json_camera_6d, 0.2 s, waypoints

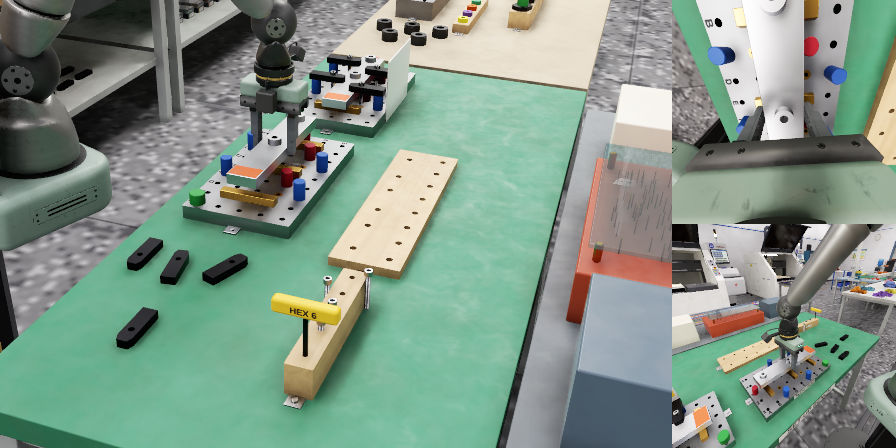R -110 -143 1541, -3 87 50, 94 19 -27, 54. Base. Camera 1547, 3 -87 -50
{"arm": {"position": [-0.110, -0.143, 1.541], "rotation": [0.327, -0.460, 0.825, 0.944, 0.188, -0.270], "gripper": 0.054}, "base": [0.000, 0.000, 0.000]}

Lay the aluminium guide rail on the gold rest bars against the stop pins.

{"arm": {"position": [-0.110, -0.141, 1.540], "rotation": [0.328, -0.461, 0.824, 0.944, 0.188, -0.271], "gripper": 0.044}, "base": [0.000, 0.000, 0.000]}
